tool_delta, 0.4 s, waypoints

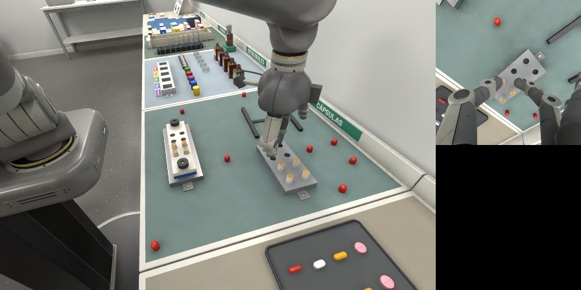R 112 324 376, -1 100 0, 51 0 86, 21, tips 0 -23 176, 30 125 157, 0 21 178, -30 125 157. Base. Camera 407, -4 65 76, 100 6 0

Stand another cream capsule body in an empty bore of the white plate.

R446515523500499500501t500501500i500500500m500500500r500500500 B500500500
